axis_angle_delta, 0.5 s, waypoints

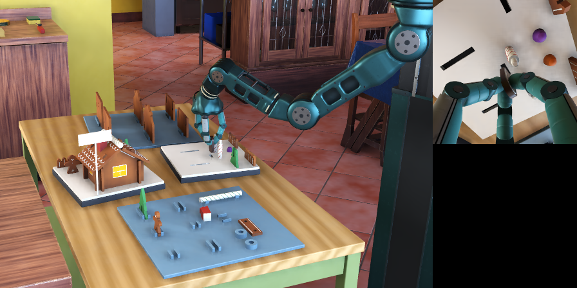R 283 -518 78, -8 3 -100, -9 100 4, 4, tips 0 -8 150, 12 7 153, -7 4 151. Base. Camera 1558 825 783, -65 -67 -36, -72 69 2

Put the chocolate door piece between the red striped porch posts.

position: -0.3 0.0 -0.6; rotation: 0.39 -0.91 -0.10 6.6; gripper: 0.0; thumb: 0.0 0.6 -0.3; index: -1.4 -0.9 -0.8; middle: 0.9 -0.5 -0.6
base: 0.0 0.0 0.0
